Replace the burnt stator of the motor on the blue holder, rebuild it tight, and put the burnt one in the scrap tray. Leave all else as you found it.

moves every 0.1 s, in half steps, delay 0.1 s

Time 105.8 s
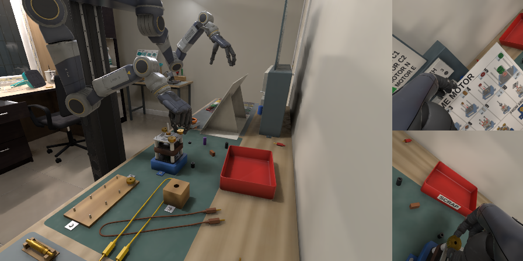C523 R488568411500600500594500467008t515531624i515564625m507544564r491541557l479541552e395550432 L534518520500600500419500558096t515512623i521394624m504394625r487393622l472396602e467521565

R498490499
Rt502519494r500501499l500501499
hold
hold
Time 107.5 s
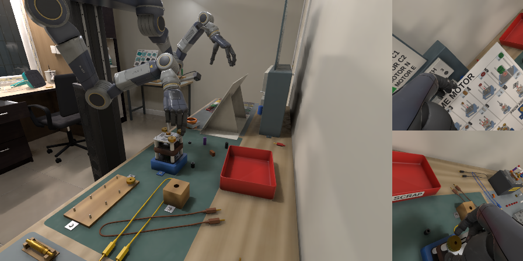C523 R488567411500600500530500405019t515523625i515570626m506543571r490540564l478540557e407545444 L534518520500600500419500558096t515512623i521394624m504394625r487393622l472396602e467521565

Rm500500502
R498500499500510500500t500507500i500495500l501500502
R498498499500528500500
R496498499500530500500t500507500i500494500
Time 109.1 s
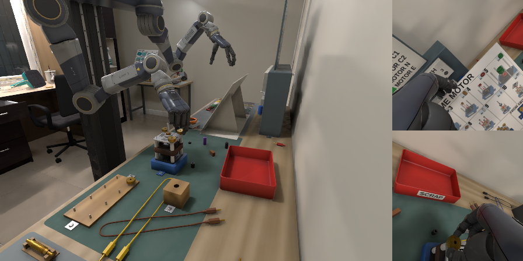C523 R488567410500600500573500432008t516531624i516564625m507543567r490540559l479541554e398549436 L533518520500600500419500558096t515512623i521394624m504394625r487393622l472396602e467521565

R497498501500412500500m500500497l500501498
R498496499501432498500
R498492499501468498500m500501499r499501499l500501498
R497492501501492498500
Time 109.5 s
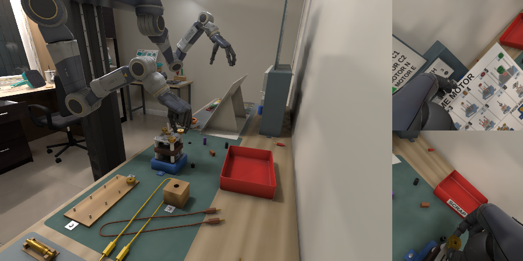C523 R488567410500600500599500486008t515531624i516564625m507543564r490541557l478542552e396549432 L534518520500600500419500558096t515512623i521394624m504394625r487393622l472396602e467521565

hold
Rm500501499r500502499
hold
hold
R496478499
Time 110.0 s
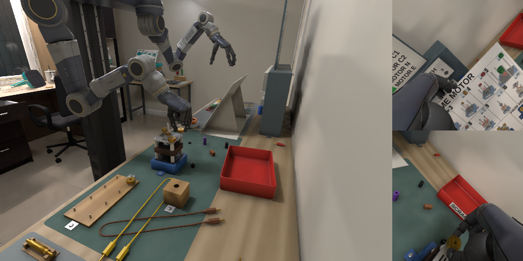C523 R488566411500600500599500489009t515531624i516564625m507545563r490543556l478542551e396549432 L534518520500600500419500558096t515512623i521394624m504394625r487393622l472396602e467521565

R496454499e532494519
R498440499
R492440498
R462460479500496500500
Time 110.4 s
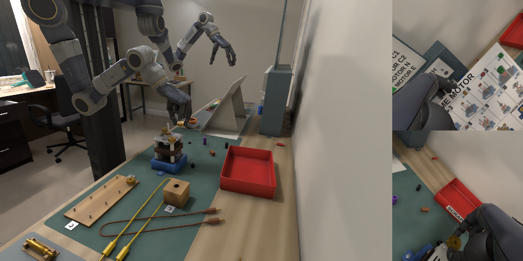C523 R488558411501600500599499489009t515531624i516564625m507545562r490543556l478542551e401548435 L534518520500600500419500558096t515512623i521394624m504394625r487393622l472396602e467521565

R428484462500492500500
R410496452500492500500
R408502451500492500500
R412514453499492502500
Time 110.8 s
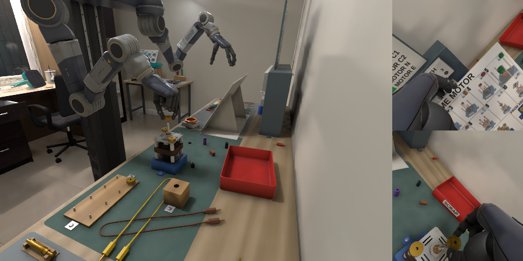C523 R476553404501600500600499493009t515531624i516564625m507545562r490543556l478542551e397549431 L534518520500600500419500558096t515512623i521394624m504394625r487393622l472396602e467521565

R416526454499492502500
R423542458502492501500
R428556462502492501500e390486471
R436570465500492500500e387476474
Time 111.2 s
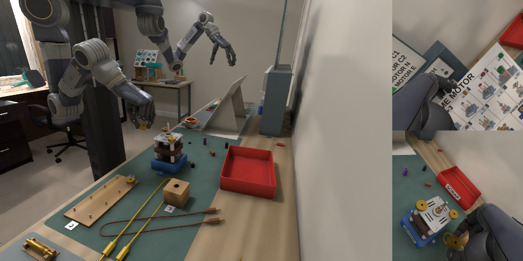C523 R456560393500600500600500500009t515531624i516564625m507545562r490543556l478542551e373549424 L534518520500600500419500558096t515512623i521394624m504394625r487393622l472396602e467521565

R443576469500492500500e401472483
R444578471500492500500
R448576473500492500500
R455566475500494500500
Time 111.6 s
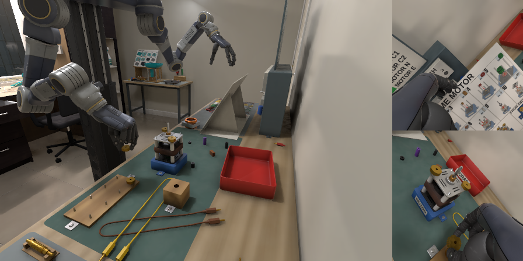C523 R444577386500600500600500507009t515531624i516564625m507545562r490543556l478542551e355543421 L533518520500600500419500558096t515512623i521394624m504394625r487393622l472396602e467521565

R466550483500496500500
R480526491
hold
hold
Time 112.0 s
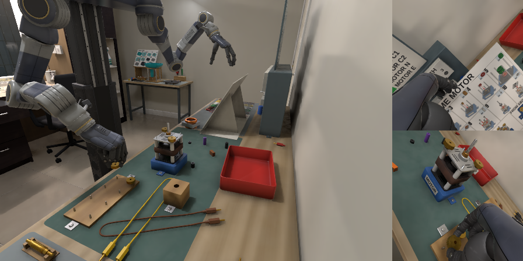C523 R438586382500600501600500509009t515531624i516564625m507545562r490543556l478542551e351541421 L533518520500600500419500558096t515512623i521394624m504394625r487393622l472396602e467521565

hold
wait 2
R500500500
hold
hold
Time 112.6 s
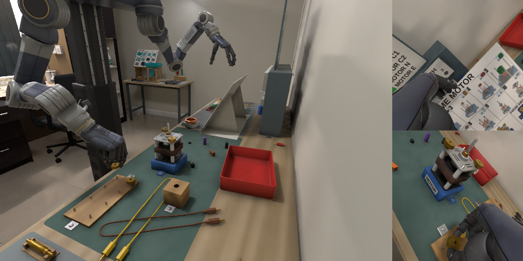C523 R439586382500600500600500509009t515531624i516564625m507545562r490543556l478542551e351542421 L533518520500600500419500558096t515512623i521394624m504394625r487393622l472396602e467521565

hold
R498518499
R496536499
R496534499
R496526499
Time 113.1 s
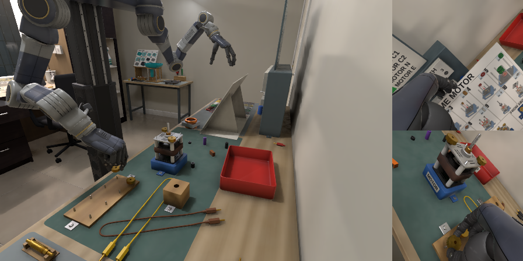C523 R439590382500600501600500509009t515531624i516564625m507545562r490543556l478542551e351542421 L533518520500600500419500558096t515512623i521394624m504394625r487393622l472396602e467521565

R497520501
R499516502
R498510499
hold
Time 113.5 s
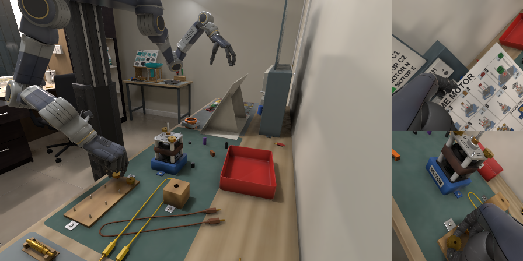C523 R438595382500600500600500509009t515531624i516564625m507545562r490543556l478542551e351541422 L533518520500600500419500558096t515512623i521394624m504394625r487393622l472396602e467521565

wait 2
Rt501509498i501491498
R499498502501498498500t499500500i500499500
Rt500498500i500501500
R498496499500500500500t500497500i500502500
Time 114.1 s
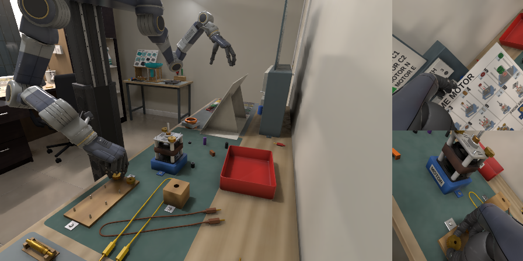C523 R439595382500600501600500510010t515530625i516565626m507545562r490543556l478542551e351541422 L533518520500600500419500558096t515512623i521394624m504394625r487393622l472396602e467521565

R498472499t500497500i500503500
R499442502t500492500i500508500m500499503r500499502l500499501
R509424511500498500500t500492500m500499506r500496504l501498505e504504493
R520418521500496500500m500500507r500499505l500499504
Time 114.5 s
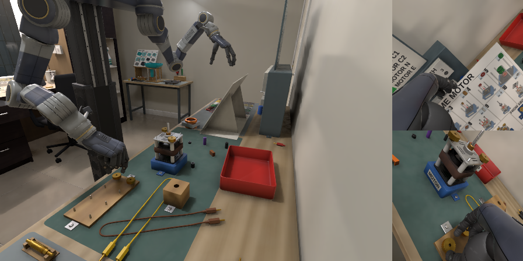C523 R439589382500600501600500510017t515525625i516569626m507545563r490543556l478542551e351542422 L533518520500600500419500558096t515512623i521394624m504394625r487393622l472396602e467521565

R533422534500494500500i499502500m500500506r500499503l501498504
R545430542500492500500m500500505r500501504l500499504
R550434548500490500500m500499504l501499504
R549436550500490500500r500500503l500500503
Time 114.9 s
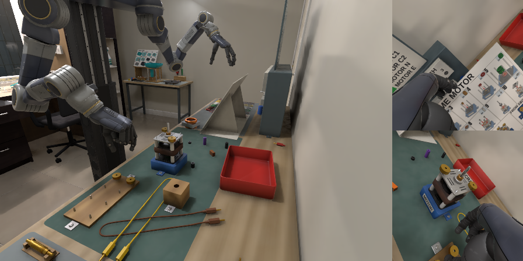C523 R446572389500600500599500514025t515520625i515574625m507544571r490541562l479539556e358545420 L533518520500600500419500558096t515512623i521394624m504394625r487393622l472396602e467521565

R554444553500490500500r500500502
R559456557500490500500
R564474563500490500500r500499501
R565492565500490500500r500499501
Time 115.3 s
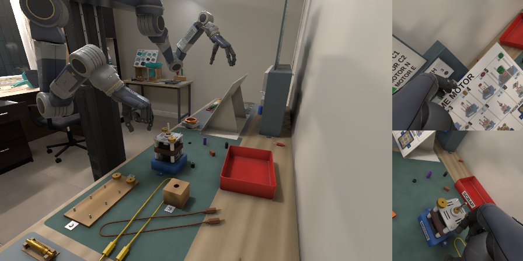C523 R458560401500600500598500521025t515519625i515574625m507543574r490541565l478539559e377550424 L534518520500600500419500558096t515512623i521394624m504394625r487393622l472396602e467521565

R564508563500490500500
R557518556501490498500
R534532536
R512542514
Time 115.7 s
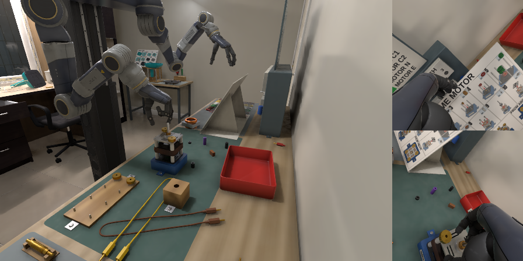C523 R472561415500600500596500529025t515519625i515574625m507543574r490540566l478539559e388550428 L534518520500600500419500558096t515512623i521394624m504394625r487393622l472396602e467521565

R499530502
hold
R498500499500500500500
hold
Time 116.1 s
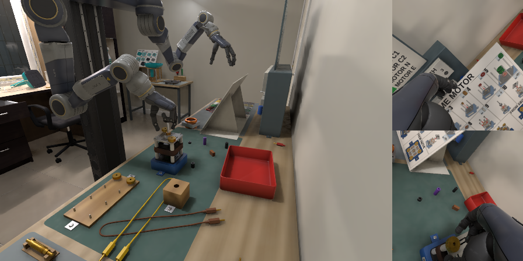C523 R474567417500600500596500529025t515519625i515574625m507543574r490540566l478539559e385551426 L533518520500600500419500558096t515512623i521394624m504394625r487393622l472396602e467521565

hold
hold
hold
R494498498
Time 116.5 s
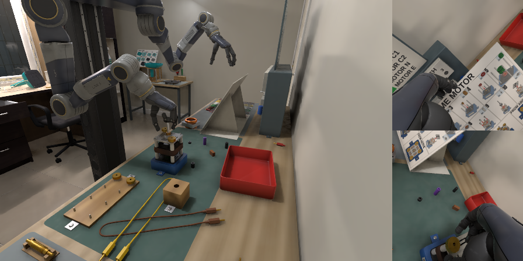C523 R474567417500600500596500529025t515519625i515574625m507543574r490540566l478539559e385551427 L534518520500600500419500558096t515512623i521394624m504394625r487393622l472396602e467521565

hold
hold
hold
R498500499500516500500t500506500i500494500
R498500499500532500500
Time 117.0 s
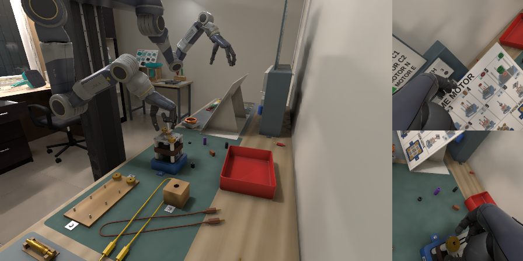C523 R474567416500600500596500529025t515519625i515574625m507543574r490540566l478539559e385551426 L534518520500600500419500558096t515512623i521394624m504394625r487393622l472396602e467521565

R496502499501524498500t500505500i500494500
R496504499501510498500t500505500i500494500
R496504501500502500500t500504500i500494500
R497502501500498500500t500505500i500494500
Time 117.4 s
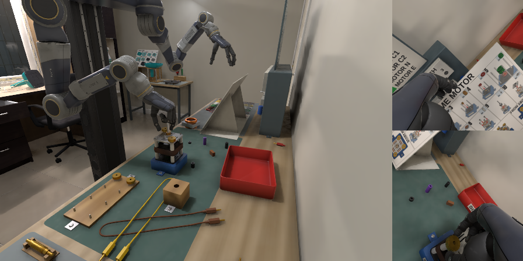C523 R474568416500600500599500513013t515527625i515566626m507543574r490540566l478539559e380550424 L533518520500600500419500558096t515512623i521394624m504394625r487393622l472396602e467521565

Rt500505500i500499500
R496500499500500500500t500500499i501497499
Rt500508497i501490497r500500499l501500499
Rt501515495i503482494m500500497r500500497l501500497
Rt502521493i504477491
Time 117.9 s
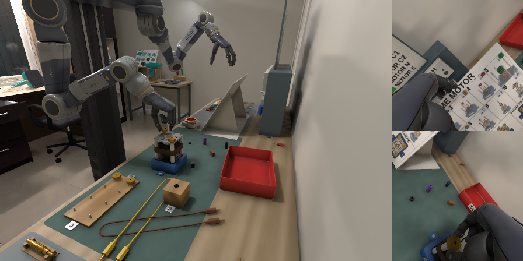C523 R474568416500600500599500514009t515529624i515564626m507543574r490540566l479539559e380550424 L534518520500600500419500558096t515512623i521394624m504394625r487393622l472396602e467521565

R498498499500494500500i504477492m500500497r500500497l501500497
R496498499500464500500i504478492m500500497r500500497
R496498501500432500500m500500497l501501498
R496500501500416500500m500500497r500500497l500500498e597492550
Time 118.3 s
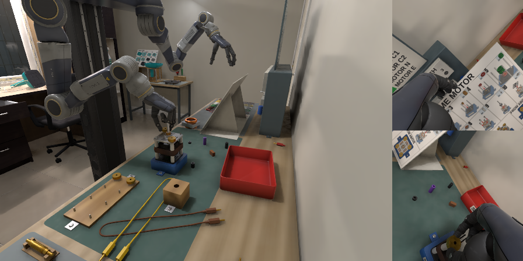C523 R474568416500600500597500525008t516531624i516563625m507543570r490540562l479539556e383550425 L534518520500600500419500558096t515512623i521394624m504394625r487393622l472396602e467521565

R497500501500410500500
R497498501500410500500m500500497r500501497l500500498
R496498499500414500500
R496498499500436500500m500500497
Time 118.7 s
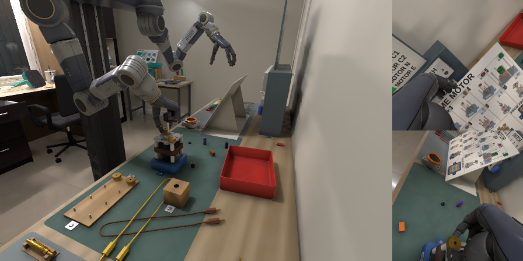C523 R474568416500600500562500578008t515530624i517563626m507544567r490540559l479539553e404548433 L534518520500600500419500558096t515512623i521394624m504394625r487393622l472396602e467521565

R498496499500460500500m500501498r499501499l500501499e525494468
R498496499498470499500e498504442
R496498499500472500500e489506431
R496498501500472500500t502520493m500501499r500501499l500501499e492502432
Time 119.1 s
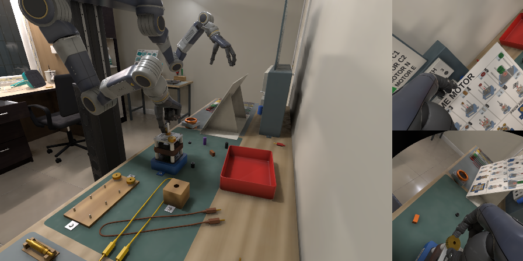C523 R474568416500600500529500596008t516530624i517563626m507544564r490541557l479540552e411546426 L534518520500600500419500558096t515512623i521394624m504394625r487393622l472396602e467521565

R496498501500474500500e495498437
R496500499500482500500
hold
hold
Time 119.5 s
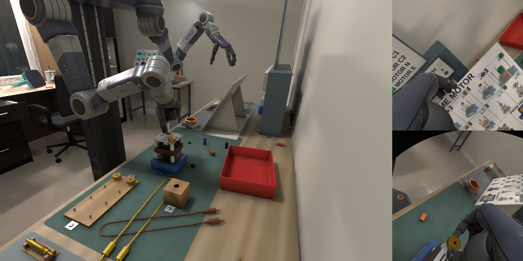C523 R474568416500600500511500599008t515531624i517563626m507545563r490542556l478541551e410546415 L534518520500600500419500558096t515512623i521394624m504394625r487393622l472396602e467521565

Rt504520494r500501499
Rt504517495i502482494
Rt501507498i500492498r499500500
R496498499500504500500t500499500i500501500r500499500
R496498501500536500500t500498500i500502500
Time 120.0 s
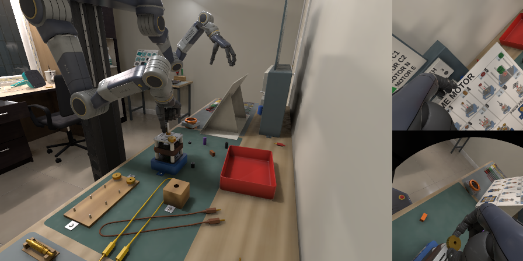C523 R474568416500600500511500599009t515530624i516564626m507545563r490543556l478541551e411546414 L534518520500600500419500558096t515512623i521394624m504394625r487393622l472396602e467521565

R497500501500578500500t500497500i500502500
R498500499500598500500t500496500i500503500
R496498499501602498500t501491500i500509500m500499504r500498502l500499503
R496498499499604497500i499508499m500498507r500499506
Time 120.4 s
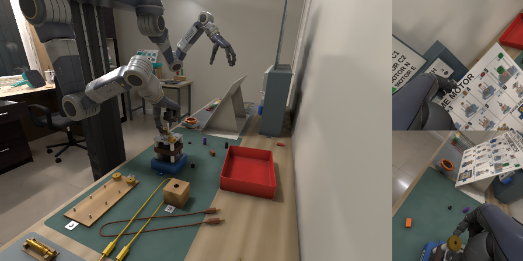C523 R474568416499600500570500572018t515524624i517569626m507545564r490541556l478541551e395550421 L533518520500600500419500558096t515512623i521394624m504394625r487393622l472396602e467521565

R499500502500600500500t500495500m500498507r500499505l501498506
R509498505501568498500m499500506l500500504
R520498504m499500505r500500502l500500503
R527498496r500500502l500500502
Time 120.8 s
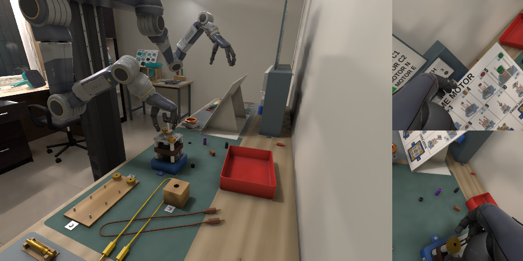C523 R475568417500600501596499529025t515519624i516575625m506543571r490540561l478540557e385550424 L533518520500600500419500558096t515512623i521394624m504394625r487393622l472396602e467521565

R526498483m500500502r500500502
R529498488500500500500r500500502
R531498502t500506500r500500502l501500501
R525498519t501507500r500500502
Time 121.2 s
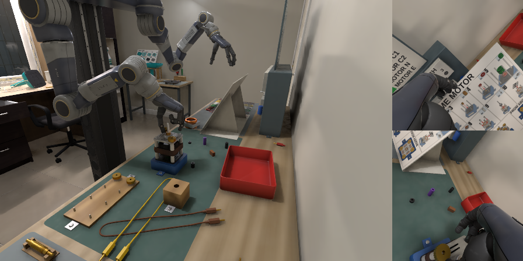C523 R481568415500600500596500529030t513514624i516575625m506543574r490540564l478540558e390550423 L534518520500600500419500558096t515512623i521394624m504394625r487393622l472396602e467521565

R514498534t503508500r500500502
R497498537t505507500
R476500534t507504500
R463500516t505499500
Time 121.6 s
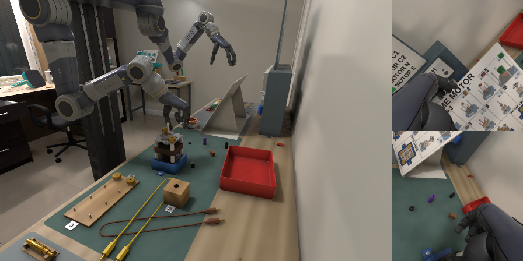C523 R484568421500600500596500529020t514524624i516575625m506543574r490540566l479540559e392550422 L534518520500600500419500558096t515512623i521394624m504394625r487393622l472396602e467521565

R461500498t503497500
R471500480t500495500
R483502467t498493501
R501500465t496494501
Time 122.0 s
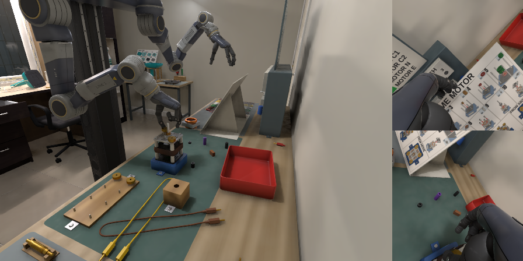C523 R477568420500600501596500529021t521524624i516575625m506543574r490540566l479540559e386551424 L533518520500600500419500558096t515512623i521394624m504394625r487393622l472396602e467521565

R517500466t492495501
R530498480t491500500
R536498499t493504499
R529498520t496507499
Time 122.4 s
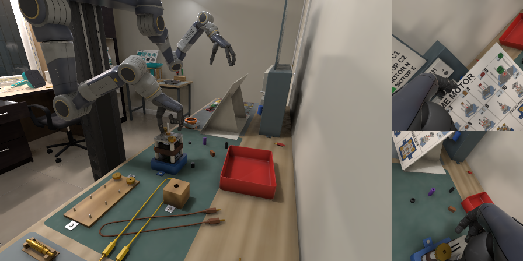C523 R481568415500600500596500529032t513513625i516575625m506543574r490540566l479540559e390550423 L533518520500600500419500558096t515512623i521394624m504394625r487393622l472396602e467521565

R515498532t500507499
R495496536t503506500
R479498533t506505500
R466500521t509500501
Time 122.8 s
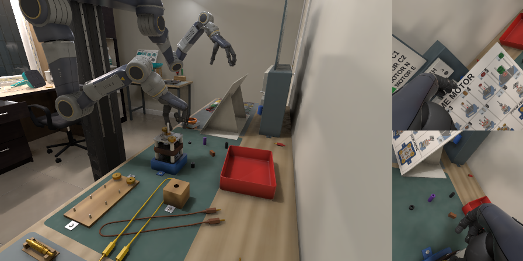C523 R484568420500600500596500529020t507525623i516575625m506543574r490540566l479540559e392550422 L534518520500600500419500558096t515512623i521394624m504394625r487393622l472396602e467521565

R460500500t509495501
R466502481t506491502
R478502465t502487502
R498500461t497487502
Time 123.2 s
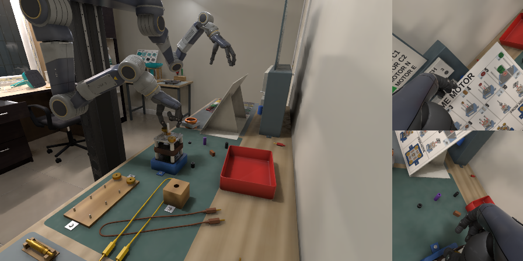C523 R478567420500600501596500530018t522527623i516575625m506543574r490540566l479540559e386551424 L533518521500600500419500558096t515512623i521394624m504394625r487393622l472396602e467521565

R515500465t493489501
R530500480t492496500
R534500498t492502499
R527498519t496505499
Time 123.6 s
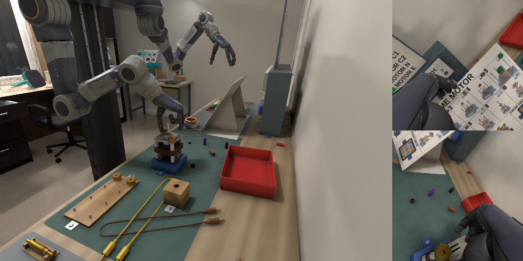C523 R481568415500600501596500529034t515510625i516575625m506543574r490540566l479540559e390550423 L533518520500600500419500558096t515512623i521394624m504394625r487393622l472396602e467521565

R515496532t499509500
R497496537t503510500
R478498535t508509500
R465498524t513506501
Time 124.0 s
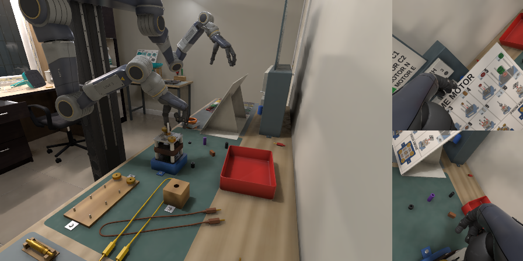C523 R484568419500600500596500529025t502520623i516575625m506543574r490540566l479540559e392550422 L534518520500600500419500558096t515512623i521394624m504394625r487393622l472396602e467521565

R459498510t517499502
R462500488t514491503
R474502469t508486503
R495502463t501486502
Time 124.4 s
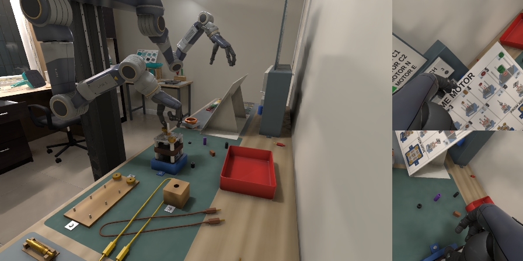C523 R478567421500600500595500530016t523529623i516575625m506543574r490540566l479540559e387551424 L533518521500600500419500558096t515512623i521394624m504394625r487393622l472396602e467521565

R516502463t496488501
R528500478t494492500
R535498497t490500500
R528498517t491507500
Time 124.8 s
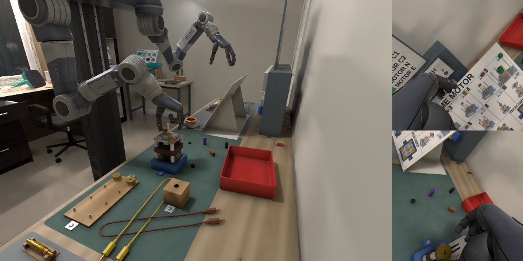C523 R481568415499600501596500529038t523506625i516575625m506543574r490540566l479540559e390550423 L533518520500600500419500558096t515512623i521394624m504394625r487393622l472396602e467521565

R517498531t492514500
R500498538t499518500
R484498537t506521500
R471498526t513518500
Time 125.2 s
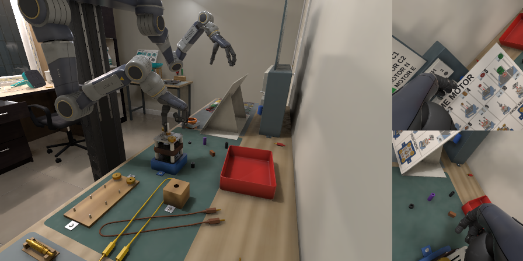C523 R484567419500600500596500529031t501513623i516575625m506543574r490540566l479540559e392550422 L534518520500600500419500558096t515512623i521394624m504394625r487393622l472396602e467521565

R460500514t519512501
R454498504t521505501
R454498500t522497503
R461496496t523488504
